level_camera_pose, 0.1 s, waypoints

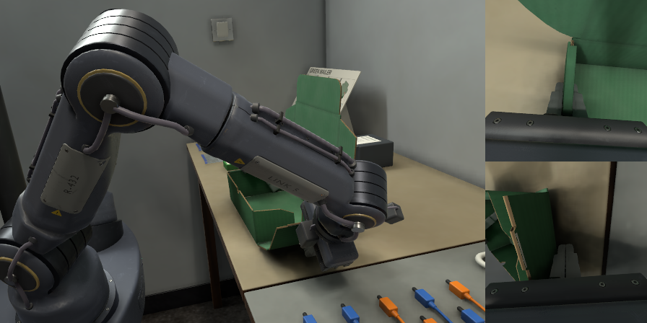R 94 352 595, -17 72 67, 17 69 -70, 0. L 51 352 925, 46 88 11, 24 0 -97, 9. Base. Camera 1173, -2 29 96, 100 8 0
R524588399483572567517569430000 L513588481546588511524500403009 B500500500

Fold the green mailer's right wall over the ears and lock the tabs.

R522580406482566573516575436005 L513590481547587512524500403000
